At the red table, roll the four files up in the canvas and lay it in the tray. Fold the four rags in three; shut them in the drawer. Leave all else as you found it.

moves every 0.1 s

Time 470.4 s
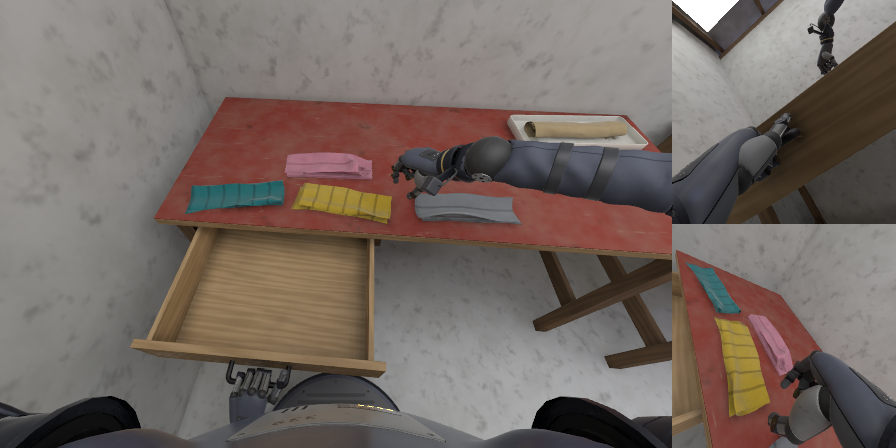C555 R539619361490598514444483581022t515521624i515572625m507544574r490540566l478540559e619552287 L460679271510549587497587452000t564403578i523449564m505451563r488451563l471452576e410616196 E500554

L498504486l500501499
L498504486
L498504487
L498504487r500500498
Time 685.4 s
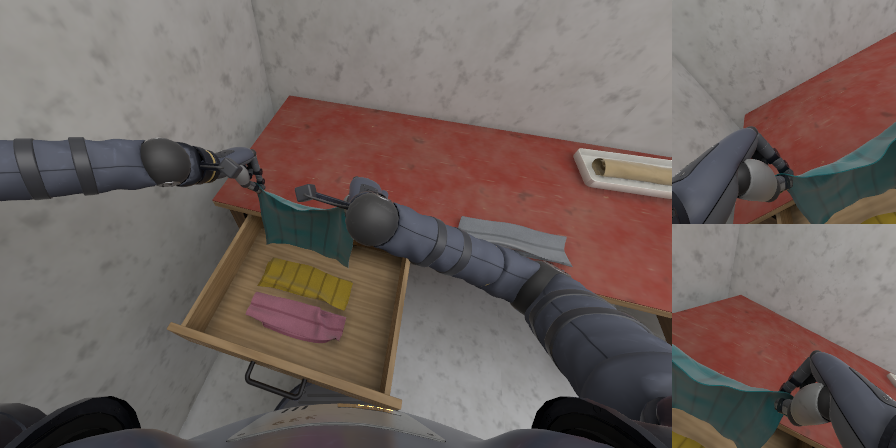C555 R506618341481596523528483594000t513541624i516552626m506545563r490543556l478542551e582606291 L456614356525596509472516405000t511460625i517451625m506455562r490457556l478458551e377542284 E500554

R500518499 L500517498
R499517497e503503495 L500517497
R499515494 L498516494
R498514491 L497514491
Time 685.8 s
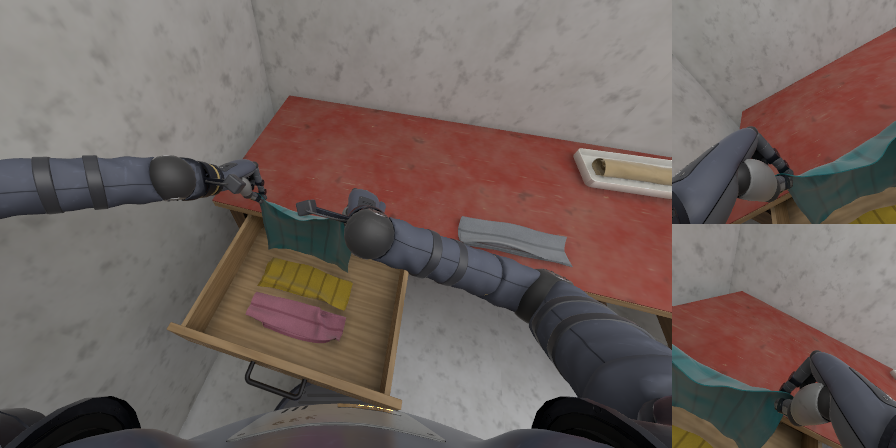C555 R506625339481596523528483594000t513541624i516552626m506545563r490543556l478542551e583608288 L455621354525596509472516405000t511460625i517451625m506455562r490457556l478458551e376547284 E500554

R496512487 L496511488
R495509486 L496509485
R496509485 L496509485
R496509485 L496509485
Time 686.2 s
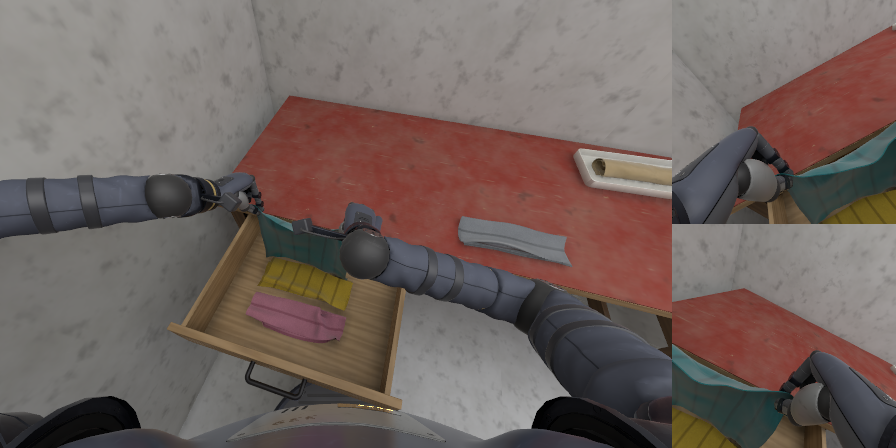C555 R504629333481596523528483594000t513541624i516552626m506545563r490543556l478542551e583611285 L454625348525596509472516405000t511460625i517451625m506455562r490457556l478458551e373550280 E500554

R496510486 L496510486
R496510487499500500500 L496510486
R496511487 L496511486499500501500
R496511487499500500500e498504496 L496511487
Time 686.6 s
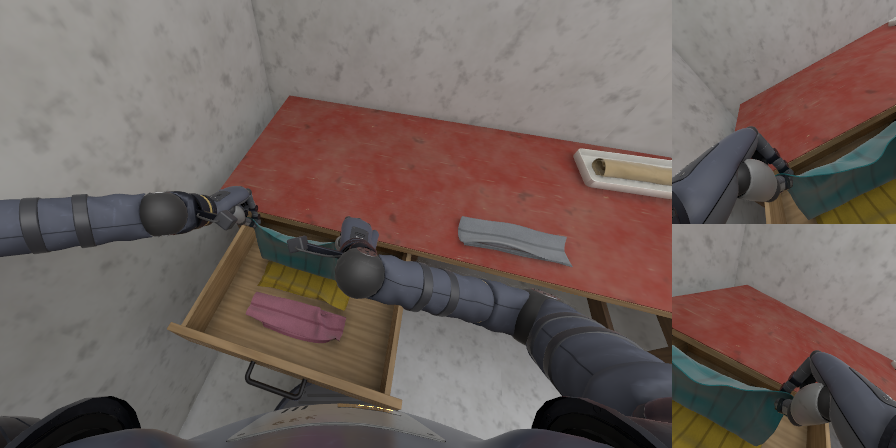C555 R502633327481596522528484595000t513541624i516552626m506545563r490543556l478542551e581614282 L452629342525597508472515405000t511460625i517451625m506455562r490457556l478458551e371553276 E500554

R497509489499500500500e499502497 L497509490499501500500
R498507493 L498507493
R498504496 L499504496
L500502498
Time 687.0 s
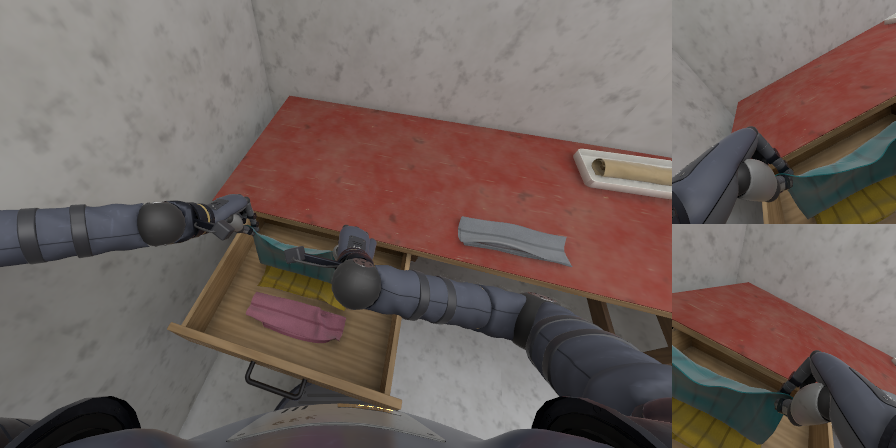C555 R501635325481596522528484595000t513541624i516552626m506545563r490543556l478542551e581615281 L451632339525597507471515405000t511460625i517451625m506455562r490457556l478458551e370555274 E500554

R500501500
hold
hold
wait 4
R500503497 L499503498
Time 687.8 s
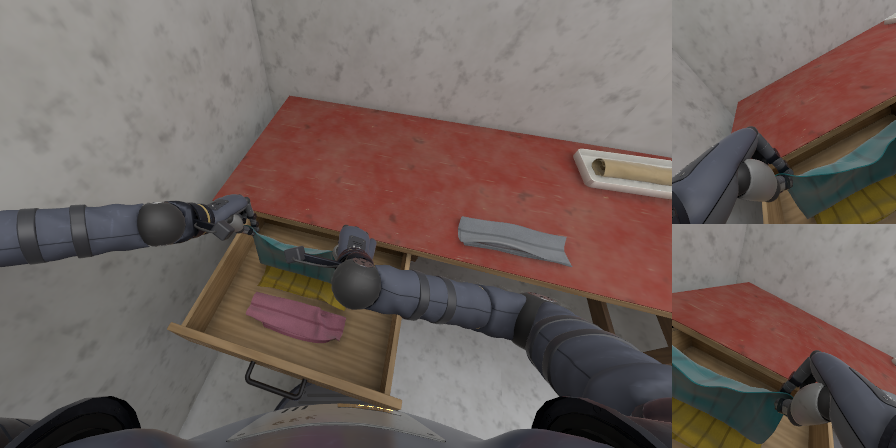C555 R501635325481596521528484595000t513541624i516552626m506545563r490543556l478542551e581615281 L451632339525597507471515405000t511460625i517451625m506455562r490457556l478458551e370555274 E500554

R499506494 L498506494
R497509491 L498508491
R496510490499500500500 L497510490
R497510490 L497510490499500501500e498502496
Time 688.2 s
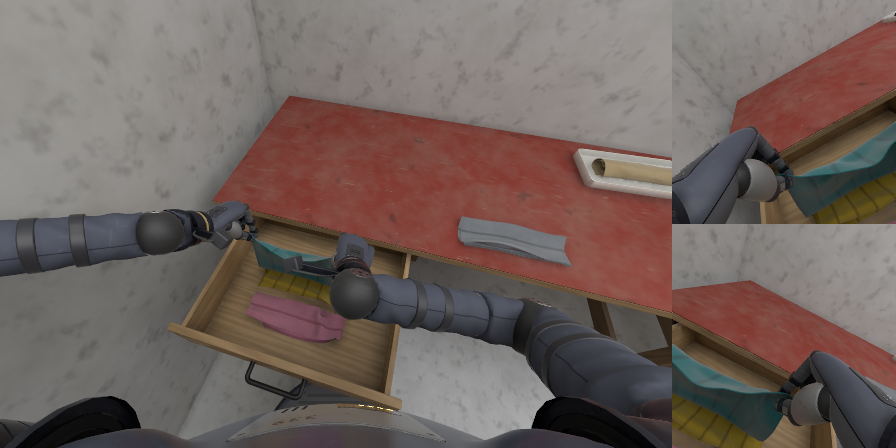C555 R500638321481596521528485595000t513541624i516552626m506545563r490543556l478542551e580617279 L450634336525597507471515405000t511460625i517451625m506455562r490457556l478458551e369557272 E500554

R497511490 L497511489e499502497
R497511489 L497510489e498503495
R498510489 L497511489
R497510489499500501500 L497510489
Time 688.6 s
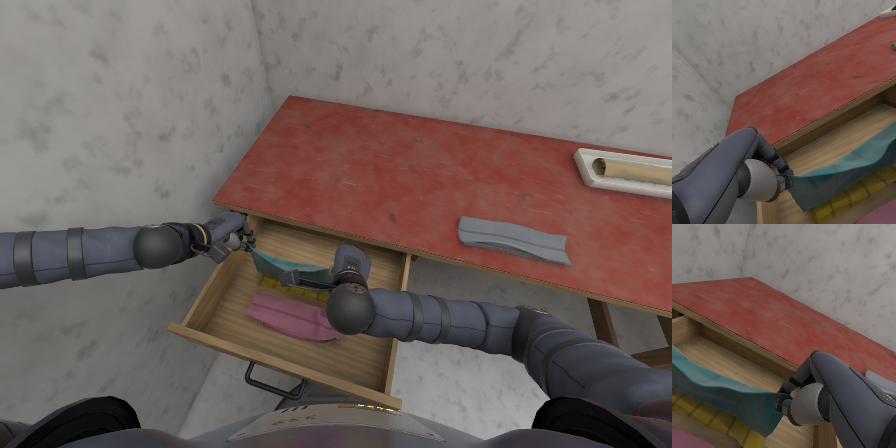C555 R499642317481596521528485595000t513541624i516552626m506545563r490543556l478542551e580619276 L449638331524597506471513405000t511460625i517451625m506455562r490457556l478458551e368558269 E500554

R497511490 L497510489
R497510490 L497511490499500500500
R497510489e498502496 L497510490
R497509491 L497509491
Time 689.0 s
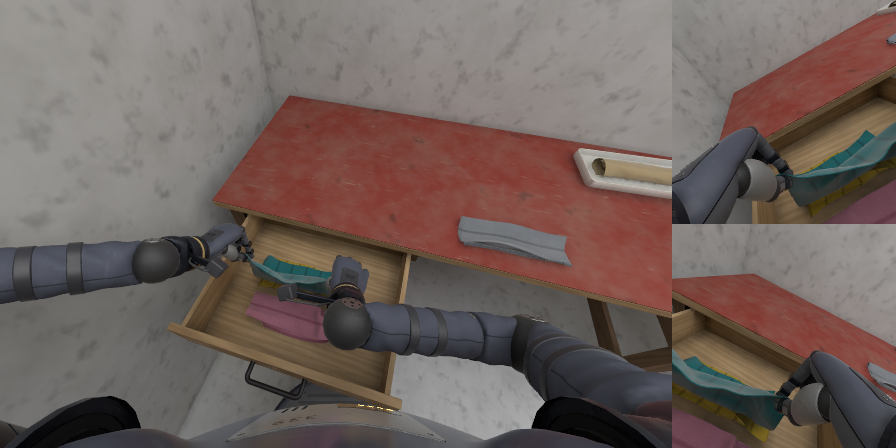C555 R498647312481596520528486595000t513541624i516552626m506545563r490543556l478542551e579620273 L447643327524597506471513405000t511460625i517451625m506455562r490457556l478458551e367560267 E500554

R498507494 L498507493
R499504496 L499504496
hold
hold
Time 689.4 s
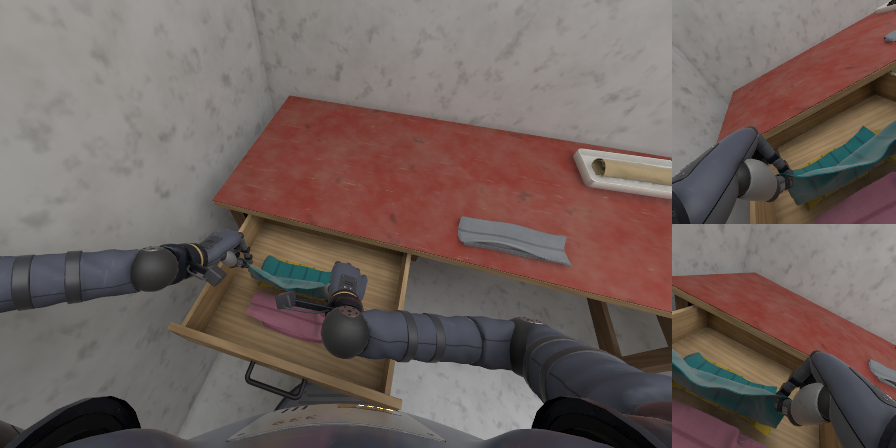C555 R497648310481596520528486595000t513541624i516552626m506545563r490543556l478542551e579621272 L447644325524597506471513405000t511460625i517451625m506455562r490457556l478458551e367561265 E500554

hold
hold
R501500504 L501501504
R501499508 L502501509
R502498512 L502502512
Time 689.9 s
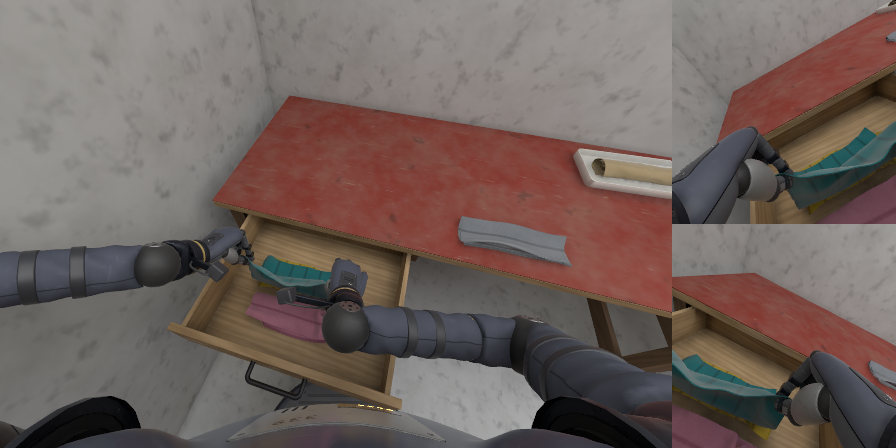C555 R497648312481596520528486595000t513541624i516552626m506545563r490543556l478542551e579621273 L447644327524597506471513405000t511460625i517451625m506455562r490457556l478458551e367561267 E500554

R502499514 L501503513
R502502513 L502505513
R502504512501500500500 L502507513501500500500
R502507511 L502509511
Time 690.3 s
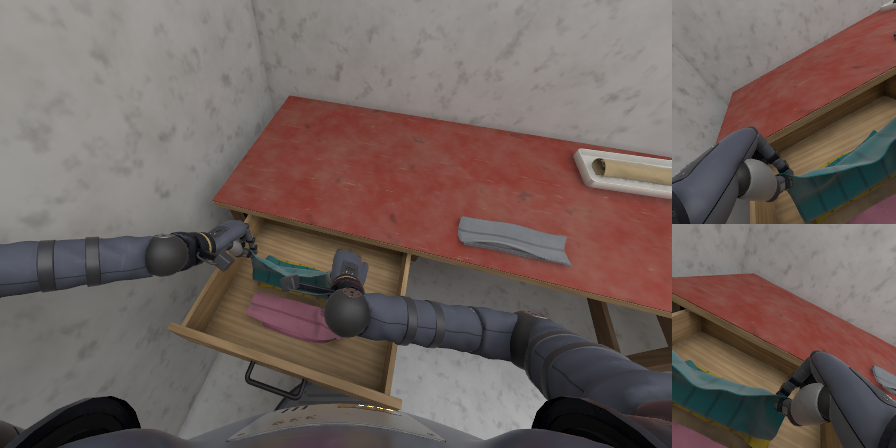C555 R498648318481596520528485595000t513541624i516552626m506545563r490543556l478542551e580619274 L448647333524597506471513405000t511460625i517451625m506455562r490457556l478458551e369562271 E500554

R502510511501500499500e502497504 L502510510502500500500
R502511511502500499500e502497504 L501510511
R502510510 L502511510501499499500
R502510510501500500500 L502510510502499499500
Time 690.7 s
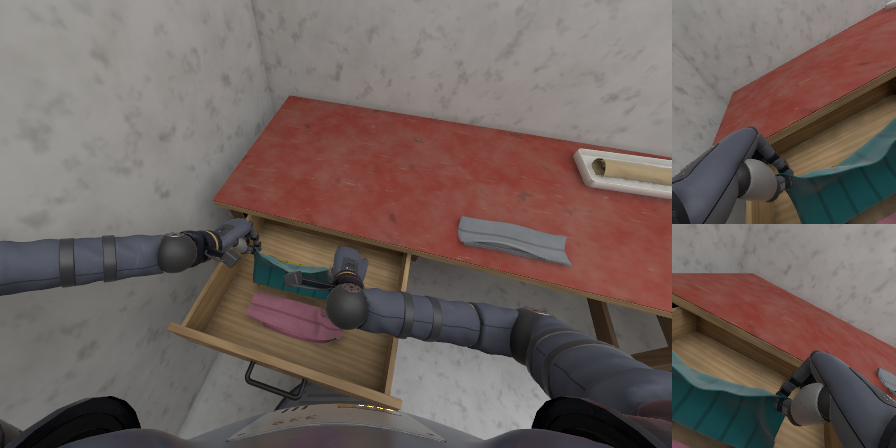C555 R499653323482596522528484594000t513541624i516552626m506545563r490543556l478542551e581618275 L449651338525596508472515405000t511460625i517451625m506455562r490457556l478458551e371566274 E500554

R502510510502500500500 L502510509
R502511510 L502511509502500500500
R503511509501500500500 L503511510
R503511510501500499500 L503511510501500499500
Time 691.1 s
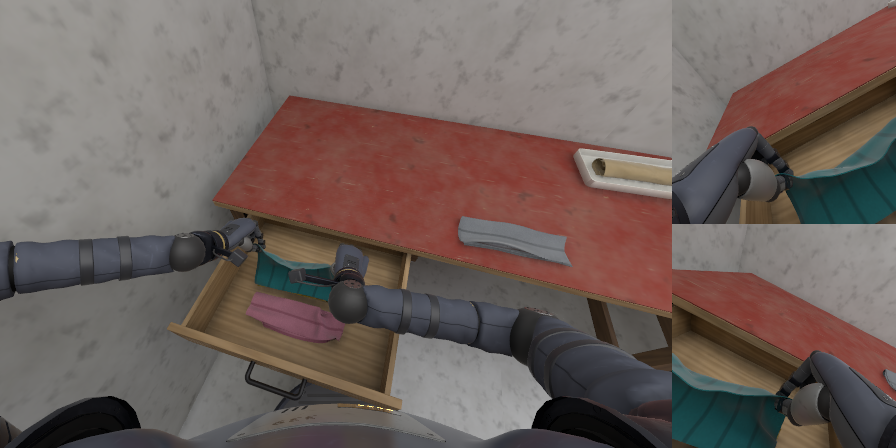C555 R500657327482595524528481594000t513541624i516552626m506545563r490543556l478542551e581618275 L450655342525596511472518406000t511460625i517451625m506455562r490457556l478458551e374570276 E500554

R502511510502500499500 L502510510502500499500
R502510509502500500500 L502511509e506507506
R503510509 L503511509502500500500
R503511510501500500500 L503511510
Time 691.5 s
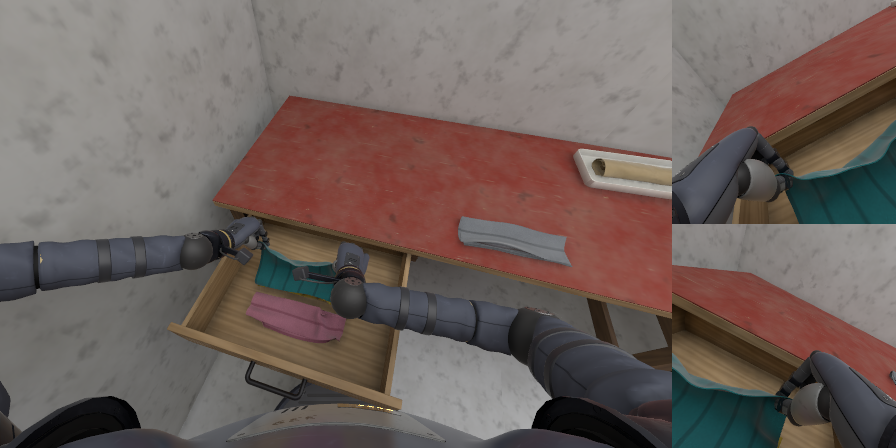C555 R501661332483595526528479594000t513541624i516552626m506545563r490543556l478542551e581618275 L451660346526596513472520406000t511460625i517451625m506455562r490457556l478458551e377574279 E500554

R503511510502500499500 L503511509501500499500
R502511509e499498503 L503511509502500499500
R502510509502500500500e500498504 L502510509
R502509508 L502509508501500500500
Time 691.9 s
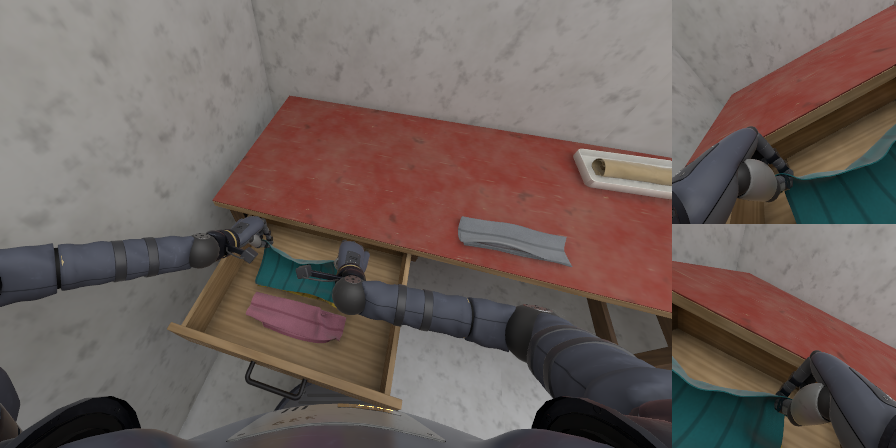C555 R502666336483594529528477593000t513541624i517552626m506545563r490543556l478542551e581618277 L452664351527595514472522407000t511460625i517451625m506455562r490457556l478458551e379578280 E500554

R503508506 L502508507501500500500
R501504504
hold
L500501500
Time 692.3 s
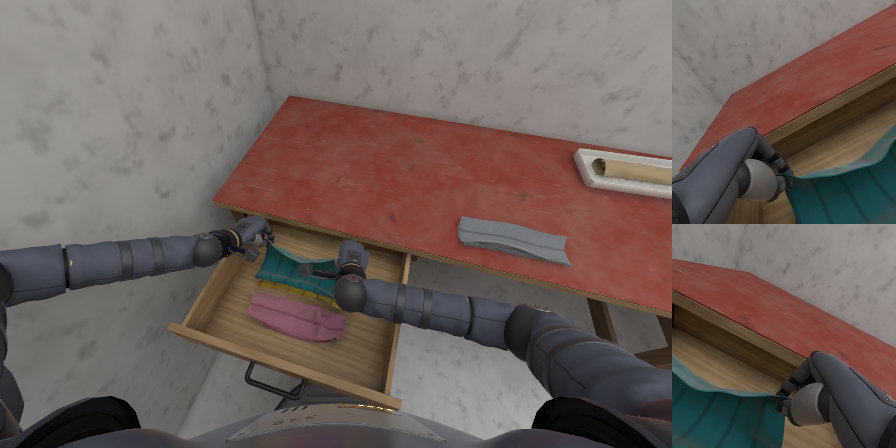C555 R502667338483594529528477593000t513541624i517552626m506545563r490543556l478542551e581618277 L452665352527595515472523407000t511460625i517451625m506455562r490457556l478458551e381580281 E500554

R500501499
hold
hold
hold
R499503497501500499500 L499503497501500500500
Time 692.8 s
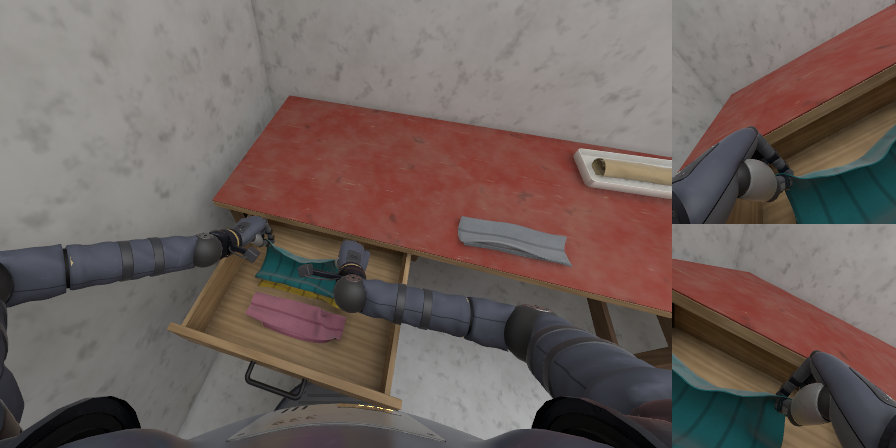C555 R502667337483594529528476593000t513541624i517552626m506545563r490543556l478542551e581618277 L452666352527595515472523407000t511460625i517451625m506455562r490457556l478458551e381580281 E500554

R498505495503500499500 L498505494502500499500
R497506492504500499500 L497506491503500499500
R497506490504500499500 L496506489504500499500
R497505489504500499500 L496505488505500498500
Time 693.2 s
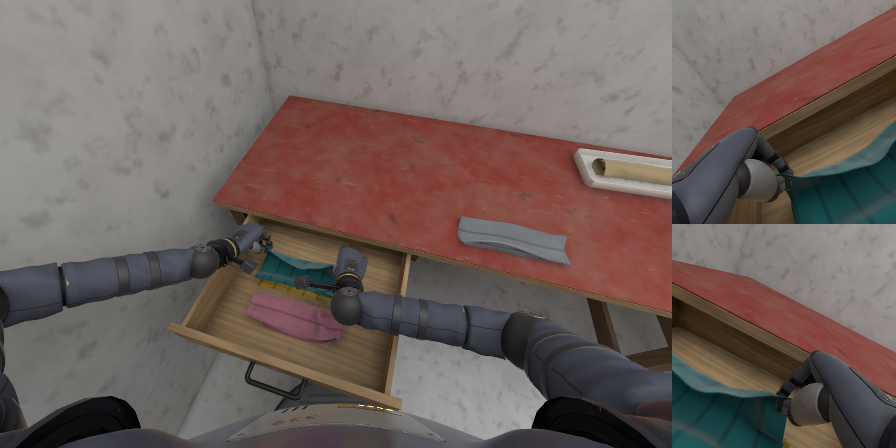C555 R501669334485593534528471592000t513541624i517552626m506545563r490543556l478542551e579620274 L451668348528594520472528408000t511460625i517451625m506455562r490457556l478458551e379585275 E500554

R497504489504500498500 L497504488505500498500
R497504489505500498500 L497505488505500498500
R496505489505500499500 L497505489505500498500
R497506489505500499500 L497506489506500498500
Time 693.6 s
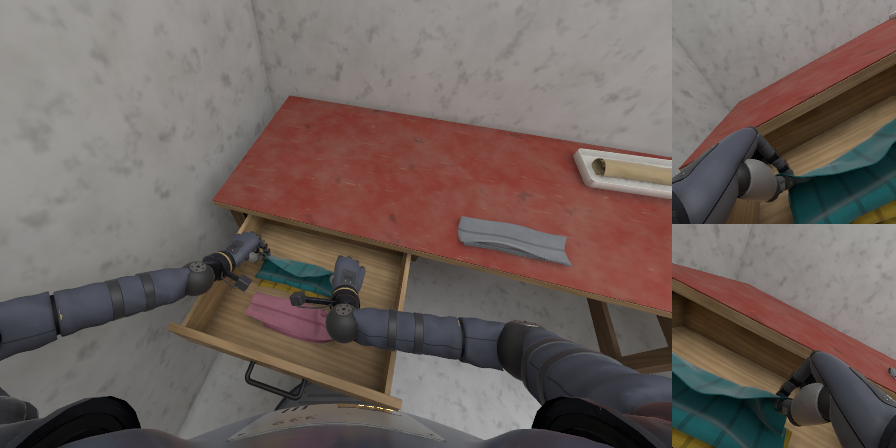C555 R500671329487590541527464589000t513541624i517552626m506545563r490543556l478542551e578622271 L450669343531591527473536411000t511460625i517451625m506455562r490457556l478458551e377591266 E500554

R497507490506500498500 L497507489506500499500e500513480
R497507491506500498500 L497509489506500498500
R497508491506500498500 L497508491506500498500
R498508491506500498500e494503497 L497509490506500498500
